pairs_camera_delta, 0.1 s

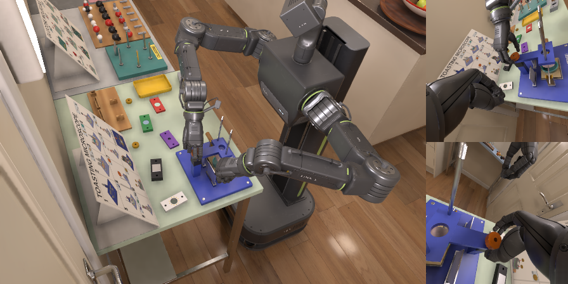R -53 31 1152, -7 62 78, 5 78 -62, 41, tips 13 12 104, 20 65 105, 5 66 105, -8 34 54, -18 33 48. L 40 108 1019, -7 64 76, 92 34 -20, 0, tips 12 -35 104, 20 -42 105, 5 -42 105, -8 -35 51, -18 -34 46. Base. Camera 1046, 6 -64 -76

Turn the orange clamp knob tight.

R: position x=-1 y=+0 z=-1 rotation rx=+1.5 ry=-21.6 rz=-26.9 grip=-1 thumb thumb_x=+0 thumb_y=+1 thumb_z=+0 middle middle_x=+0 middle_y=+0 middle_z=+0 ring ring_x=+0 ring_y=+0 ring_z=+1 little little_x=+0 little_y=+0 little_z=+1 | L: position x=+0 y=+0 z=+0 thumb thumb_x=+0 thumb_y=-4 thumb_z=-1 index index_x=-1 index_y=+3 index_z=-1 middle middle_x=+0 middle_y=+1 middle_z=-1 ring ring_x=+0 ring_y=+0 ring_z=+0 little little_x=+0 little_y=+0 little_z=+0 | base forward=+0 left=+0 turn_left=+0.0
